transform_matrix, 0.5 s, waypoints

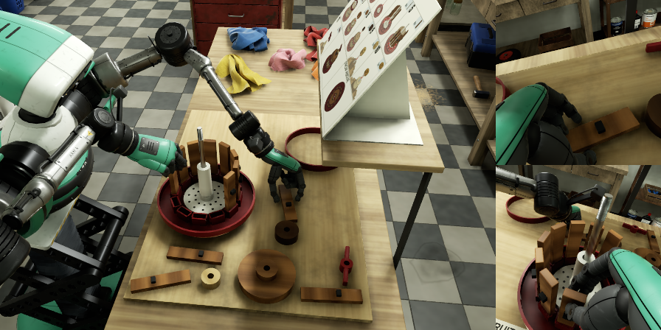R 384 -6 160, 3 43 -90, 100 -5 1, 7, tips 15 35 124, 23 58 126, 6 58 125, -10 43 56, -22 42 51. L 670 38 27, 7 -40 -91, -98 -19 1, 24, tips 15 -19 124, 15 -75 126, 7 -43 74, -10 -40 66, -21 -39 60. Base. Camera 652 -749 826, -8 75 -66, 99 10 -1
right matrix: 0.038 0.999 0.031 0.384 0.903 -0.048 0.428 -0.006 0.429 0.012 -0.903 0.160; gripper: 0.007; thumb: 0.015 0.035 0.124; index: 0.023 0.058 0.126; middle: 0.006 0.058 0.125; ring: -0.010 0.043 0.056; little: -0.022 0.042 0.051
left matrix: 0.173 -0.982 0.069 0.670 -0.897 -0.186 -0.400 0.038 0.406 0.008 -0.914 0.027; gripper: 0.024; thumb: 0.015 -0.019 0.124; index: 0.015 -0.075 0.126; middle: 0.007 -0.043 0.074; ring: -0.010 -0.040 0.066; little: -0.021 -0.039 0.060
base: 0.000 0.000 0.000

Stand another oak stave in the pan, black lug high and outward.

right matrix: 0.039 0.999 0.030 0.384 0.903 -0.048 0.427 -0.006 0.428 0.011 -0.904 0.159; thumb: 0.015 0.034 0.124; index: 0.023 0.059 0.125; middle: 0.006 0.059 0.125; ring: -0.010 0.042 0.056; little: -0.021 0.042 0.050
left matrix: 0.175 -0.982 0.066 0.670 -0.897 -0.187 -0.400 0.038 0.405 0.011 -0.914 0.025; gripper: 0.017; thumb: 0.015 -0.024 0.124; index: 0.015 -0.068 0.126; middle: 0.006 -0.044 0.073; ring: -0.010 -0.040 0.065
